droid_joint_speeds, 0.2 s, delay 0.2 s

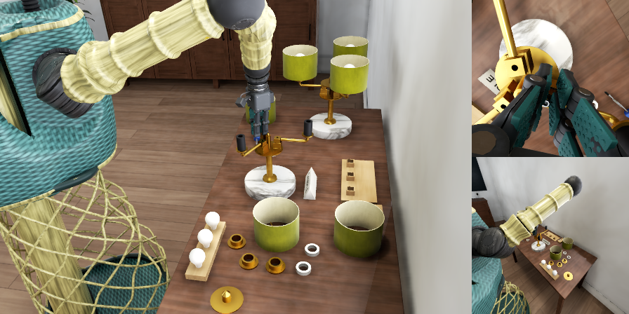R joints 128 43 34 122 -78 -53 -112, 613 -234 222, 0 0 -100, 10 99 0, 9. Torso joints 688. Base. Camera 0 -1370 937, 35 77 -53, 89 -46 -7

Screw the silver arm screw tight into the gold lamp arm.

[0.06, -0.18, -0.13, -0.05, 0.12, 0.20, 1.88, 1.00, 0.007, 0.000, 0.000, 0.00]
